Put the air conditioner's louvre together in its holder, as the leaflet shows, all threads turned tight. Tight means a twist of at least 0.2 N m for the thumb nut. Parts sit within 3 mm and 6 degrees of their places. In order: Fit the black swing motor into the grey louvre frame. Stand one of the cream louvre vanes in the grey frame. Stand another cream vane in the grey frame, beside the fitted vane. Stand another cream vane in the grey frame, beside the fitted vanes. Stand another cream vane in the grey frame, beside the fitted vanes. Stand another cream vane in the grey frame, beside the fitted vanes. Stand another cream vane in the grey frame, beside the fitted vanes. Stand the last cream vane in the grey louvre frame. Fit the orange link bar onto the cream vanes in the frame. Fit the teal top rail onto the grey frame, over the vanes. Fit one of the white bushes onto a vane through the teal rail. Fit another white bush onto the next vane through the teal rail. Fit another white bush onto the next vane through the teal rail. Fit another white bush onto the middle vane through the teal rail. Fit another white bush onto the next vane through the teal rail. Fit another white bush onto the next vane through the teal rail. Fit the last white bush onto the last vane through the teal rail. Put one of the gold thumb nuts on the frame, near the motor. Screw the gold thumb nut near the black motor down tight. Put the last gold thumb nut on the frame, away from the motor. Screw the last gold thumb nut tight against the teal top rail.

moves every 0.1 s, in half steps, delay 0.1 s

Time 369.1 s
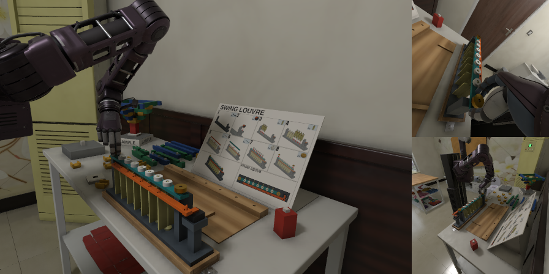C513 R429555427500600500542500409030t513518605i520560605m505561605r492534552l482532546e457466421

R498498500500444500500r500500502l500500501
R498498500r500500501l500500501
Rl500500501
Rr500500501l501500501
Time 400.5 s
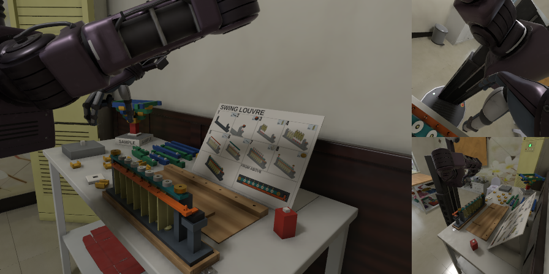C513 R442525389497600497426496433074t513496605i520582605m505583606r492534556l482533550e503469362

done
